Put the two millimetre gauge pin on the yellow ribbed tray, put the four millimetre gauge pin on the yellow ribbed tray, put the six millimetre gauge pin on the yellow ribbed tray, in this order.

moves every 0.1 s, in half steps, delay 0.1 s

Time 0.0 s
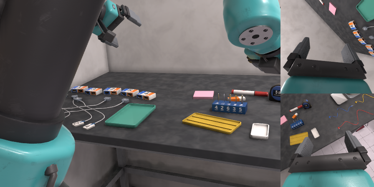C518 R575539400561557555568497427094 L487523482565554554426559532094

hold
L509502502502502501500
L521504502505508504500
L543508505512520508500
L564514507522534514500
L577518508533550520500
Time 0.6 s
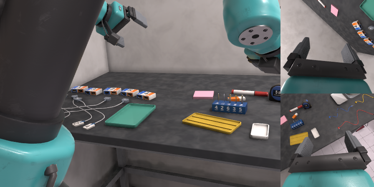C518 R575539400561557555568497427094 L494525482568553550427553543094

L577520505540560524500
L572520501546564526500
L569520499548566527460
L565522497549568529460
L558524497549566529460
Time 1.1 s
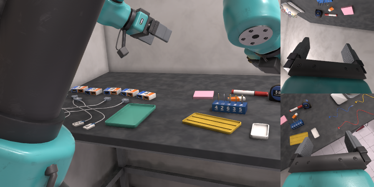C518 R575539400561557555568497427094 L514530483578555528460511591090

L556526495549564529460
L554528496551564530460
L549528495549562531460
L546530495551564533460
L542532497549562531460
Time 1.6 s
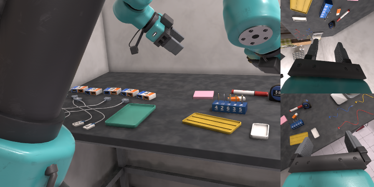C518 R575539400561557555568497427094 L529538482572569510523463590045

L540534500549560531500
L540536500551560533500
L540538500550560534500
L538540501550560537500
L539540504551560538500
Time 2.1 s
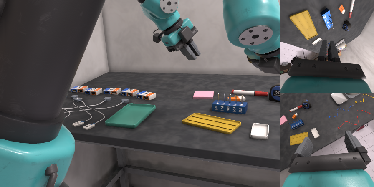C518 R575539400561557555568497427094 L539548482552585510577449537008

L539542507551558538500
L540546508551558538500
L543550511550554540500
L549556513549552541500
L552562513539542531500
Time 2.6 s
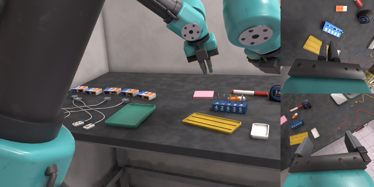C518 R575539400561557555568497427094 L551560484529591530594480471008

L555568512527528520500
L548566512514512512500
L535562508
L519546508
L509530508
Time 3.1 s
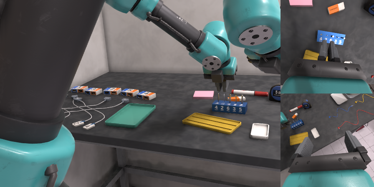C518 R575539400561557555568497427094 L562577487522589541588501453008

L505516504
hold
hold
hold
hold
L499506504
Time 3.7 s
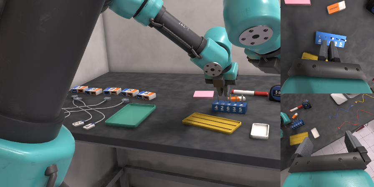C518 R575539400561557555568497427094 L563580488522588541588500453008

L496510507
L497514510
L499514507
L501522508
L504528508
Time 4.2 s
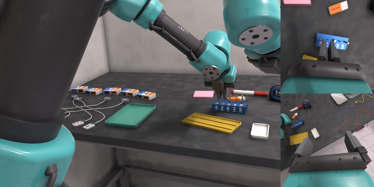C518 R575539400561557555568497427094 L563583489522588541588500453008

L503526505
L502514501
L500506500
hold
hold
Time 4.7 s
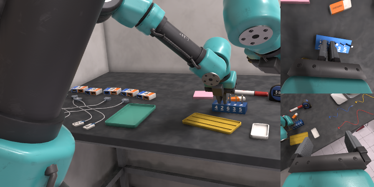C518 R575539400561557555568497427094 L563588490522588541588500453008

L500498500500500500492
hold
L500500500
hold
L500500500
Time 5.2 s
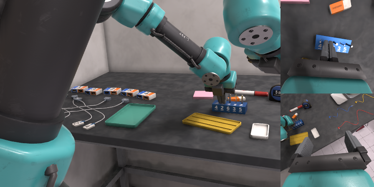C518 R575539400561557555568497427094 L563588490522588541588500453001

L500494500
L500486500
L500472500
L500462500
L500456500
L500456500
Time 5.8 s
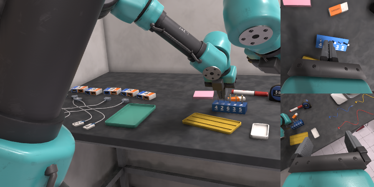C518 R575539400561557555568497427094 L563582490522588541588500453001

L500460500
L500470500
L500484500
hold
hold
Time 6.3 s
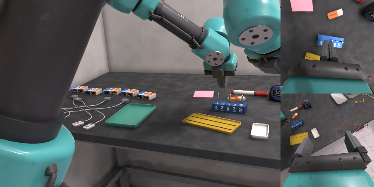C518 R575539400561557555568497427094 L563573490522588541588500453001

hold
L498490490497496497500
L496480481488492495500
L492476467472480490500
L489480454456464484500
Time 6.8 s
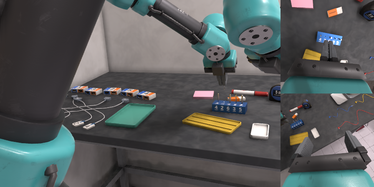C518 R575539400561557555568497427094 L563570488523590537590495457001

L487484447442454479500
L489490448434452478500
L490494450429450479500
L490500453427452480500
L489506457426452482500
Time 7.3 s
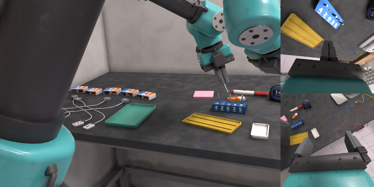C518 R575539400561557555568497427094 L560567474534594495594467510001

L490512460426452485500
L487522463427454488500
L486532464427456490500
L486546467436462495500
L489554470449470499500
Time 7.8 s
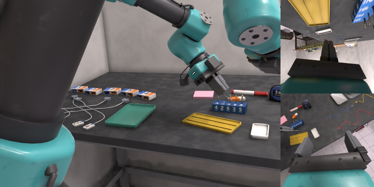C518 R575539400561557555568497427094 L557573464555572458573482566001

L491560477466484503500
L493558486483494504500
L495546493493498505500
L498526499497500503500
L500514500
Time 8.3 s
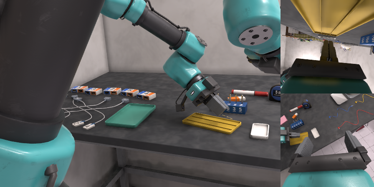C518 R575539400561557555568497427094 L555586459558564450565499576001

hold
hold
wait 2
L500508500
L499516502
L497520500
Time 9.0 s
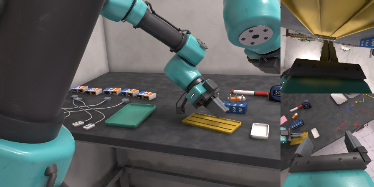C518 R575539400561557555568497427094 L555588459558564450566500575001

L497518500
L499514502
L500506500500500500510
L500502500500500500507
hold
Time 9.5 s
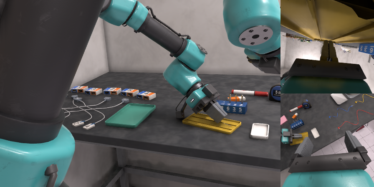C518 R575539400561557555568497427094 L554591459558564450566500575005

hold
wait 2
L500486500501500498500
L500468503503500497500
L502440510507502495500
L503420518514506493508
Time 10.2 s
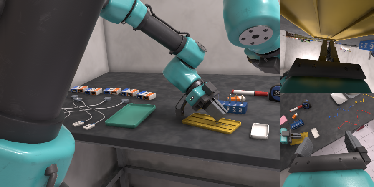C518 R575539400561557555568497427094 L554588460559564450566498576005

L504416527535518496500
L506432534556532503500
L507450535569540509500
L506470536571542513500
L504482535571542515500
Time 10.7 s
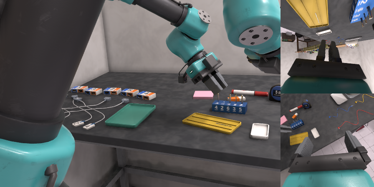C518 R575539400561557555568497427094 L555570467550580465580474554013

L503490537571544518500
L505498538571546521500
L503504539568546521500
L502510541564546520500
L501514545564548520500
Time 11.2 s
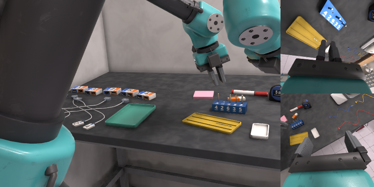C518 R575539400561557555568497427094 L556567477528596506596472497013

L504522545557546519500
L503530542548540517500
L503542534531526510500
L503546524513512506500
L503540515505504504500
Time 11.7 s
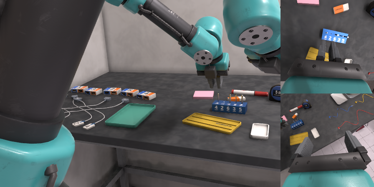C518 R575539400561557555568497427094 L557574488523589540589498455013

L502526507
L502512504
hold
hold
hold
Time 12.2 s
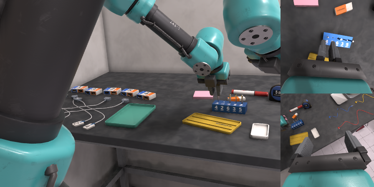C518 R575539400561557555568497427094 L557580490522588541588500453013

hold
L505512504
L508524509
L507530511500498500500
L505528510
L503526505
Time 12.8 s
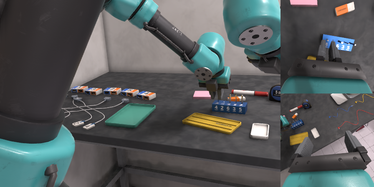C518 R575539400561557555568497427094 L559585492521589541589500454013

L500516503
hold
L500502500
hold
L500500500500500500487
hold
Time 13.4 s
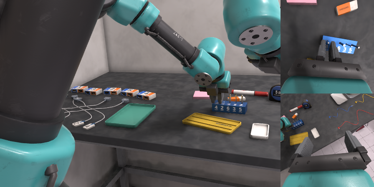C518 R575539400561557555568497427094 L559588493521588541589500454013

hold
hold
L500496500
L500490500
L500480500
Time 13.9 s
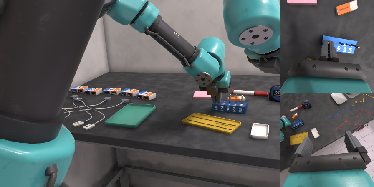C518 R575539400561557555568497427094 L559587493521588541589500454003

L500470500
L500458500
L500454500
L500454500
L500464500
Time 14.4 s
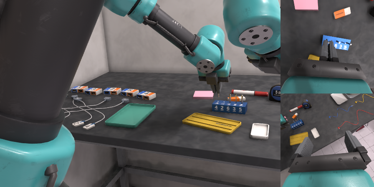C518 R575539400561557555568497427094 L559577493521588541589500454003

L501478498
L500490500
hold
hold
hold
L496490492497498497500
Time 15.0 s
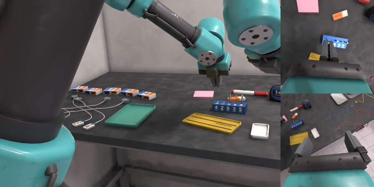C518 R575539400561557555568497427094 L559573493521588541589500454003

L491482482488492495500
L486476467471478491500
L482480456454464487500
L482482450442456482500
L480490452436454480500
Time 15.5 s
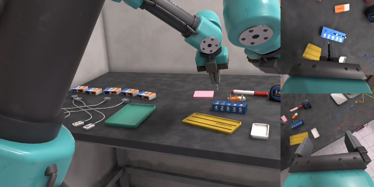C518 R575539400561557555568497427094 L556569486522594527594486470003

L482498453430454480500
L484502457427452480500
L482508459426452482500
L481512463426454482500
L480522465426456485500
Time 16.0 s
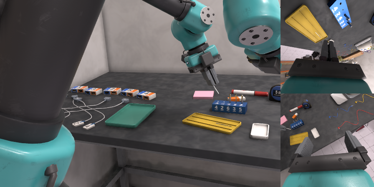C518 R575539400561557555568497427094 L551568474539590480590468529003

L479530469428456489500
L481544470436460493500
L482554475447468497500
L486560480465482502500
L490558487483492504500
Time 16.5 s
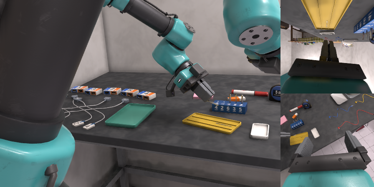C518 R575539400561557555568497427094 L546578466559565452568492573003

L494546492493498505500
L497528497497500503500
L500514500499500502500
hold
L500502500
